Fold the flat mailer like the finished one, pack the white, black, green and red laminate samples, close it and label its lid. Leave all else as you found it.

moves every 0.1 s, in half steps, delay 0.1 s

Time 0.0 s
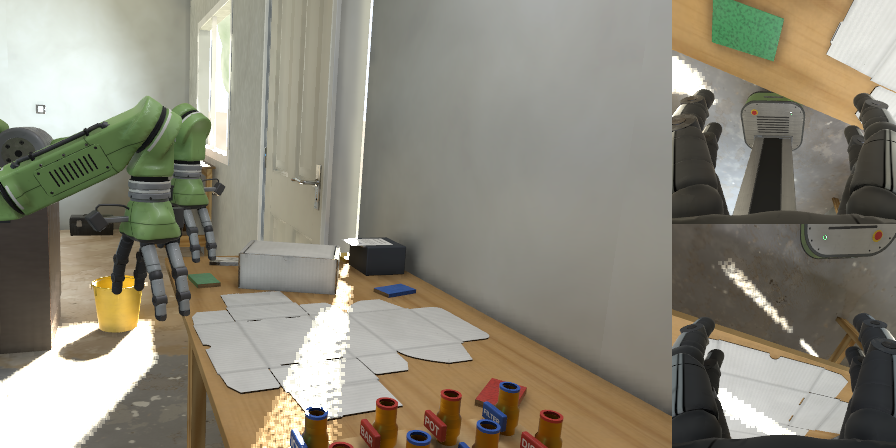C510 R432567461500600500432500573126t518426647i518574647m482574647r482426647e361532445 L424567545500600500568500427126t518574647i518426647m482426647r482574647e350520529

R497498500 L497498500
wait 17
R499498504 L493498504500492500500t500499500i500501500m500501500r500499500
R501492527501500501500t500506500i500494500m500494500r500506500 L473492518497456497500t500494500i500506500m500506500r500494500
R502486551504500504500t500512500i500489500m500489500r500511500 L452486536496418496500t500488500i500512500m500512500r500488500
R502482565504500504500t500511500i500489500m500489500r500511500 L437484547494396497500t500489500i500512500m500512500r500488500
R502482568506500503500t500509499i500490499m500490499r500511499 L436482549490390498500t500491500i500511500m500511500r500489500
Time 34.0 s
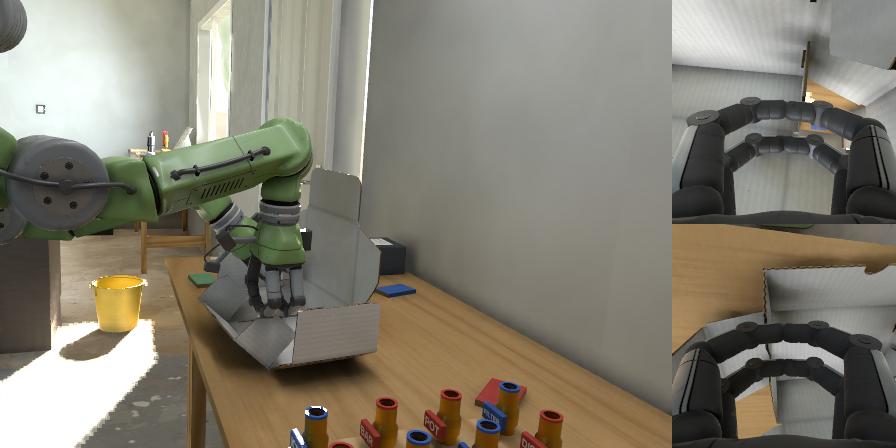C510 R480571461496600507456492589000t519495626i518505627m482506627r482495627e424518407 L480573510566572521460511591000t518507625i518496626m482495626r482506626e366541479

R538520524t499511492i500478483m500480484r500520483 Lt500500501i500504498m500504498r500496499
R537526523t499512491i500477481m500479482r500522481 Lt500504503i500498501m500498501r500502502
R534530520i500478482r500521481 Lt500507504i500494503m500495503r500506503
R528532517t501511491m500480482 Lt500504502i500498500m500499500r500502500
R520534512t501508493i500482486m500483486r500517485 Lt500495498i500511492m500512492r500489492
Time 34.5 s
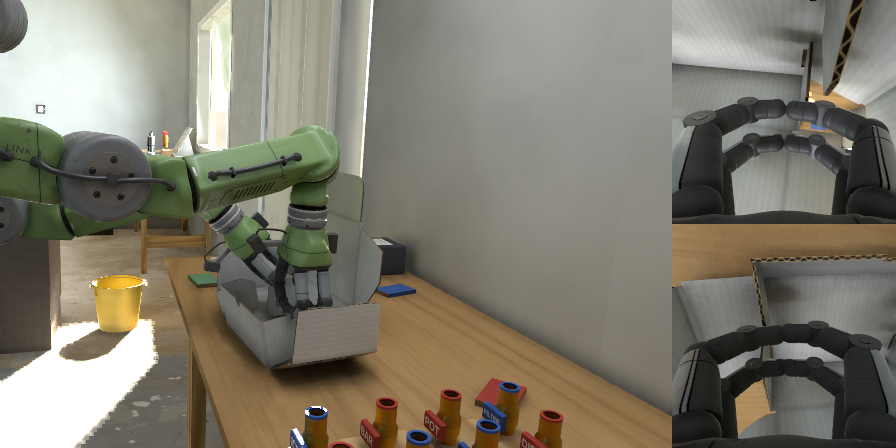C510 R490574467496600507455492589000t518494626i518505627m482506627r482495627e433517414 L480572510566572521460511591002t518510626i518492628m482492628r482510628e365541479

R511534506t500505496i500487491m500488491r500512490 L501504501499500501500t500489495i500519486m500519486r500481487
R500530500503500500500t500501499i500493495m500494495r500507494 L496484504494502514500t500497499i500509493m500508493r500491494
Rt500507496i500486490m500486490r500514490 L489460506488502528500t500513505i500488502m500488502r500510502
Rt500513492i500479483m500479484r500522483 L489442508485502537500t500525505i500472505m500473505r500526505
Rt500514492i500478483m500478484 L489442508483504539500t500525504i500470505m500472505r500528505
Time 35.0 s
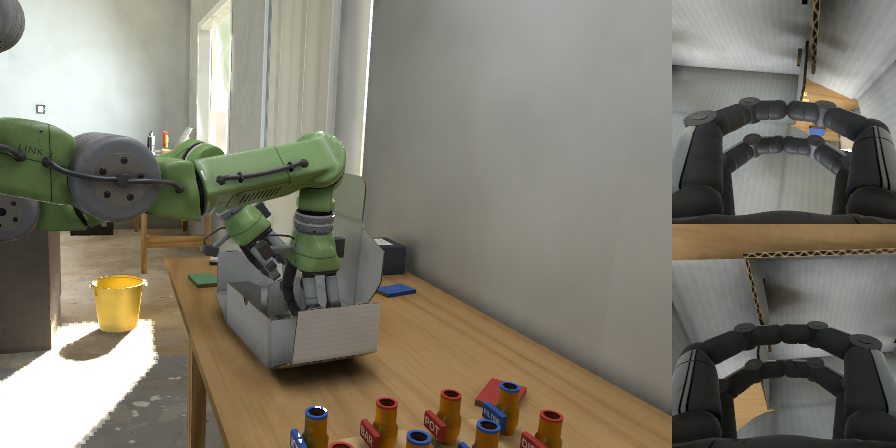C510 R492576468498600508456492589000t519493625i518504626m482506625r482495625e434517415 L477566511554583515459510591016t518519629i518486628m482486628r482515627e374538482

Rt500515492r500523483 L483446517480504539500t500516502i500479503r500519503
Ri500477483m500477484 L473454527477504537500t500506501i500492501
Ri500476482m500476484 L459472546470504529500t500501500i500498500m500498500
Rt500515491m500476483r500524482 L446492564466506522500t500499500
Ri500475481 L438508577464506515500i500501500m500501500r500499500
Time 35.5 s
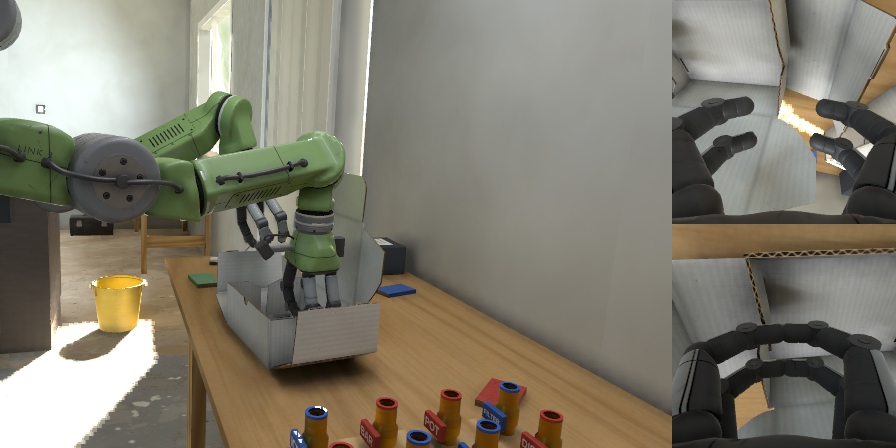C510 R492576468499600508456492589000t519494626i518505627m482506626r482495627e434517415 L469557518532595496459518589051t518534631i518467631m482467631r482533630e386528489

Rm500476482 L437516581466504511500t500499500
Rr500525481 L438518580466504511500t500499500
Rt500516490i500474480m500475482 L440522576469504511500m500501500
L454544559474504508500t500499500i500501500r500499500
L470566538483502505500m500501500
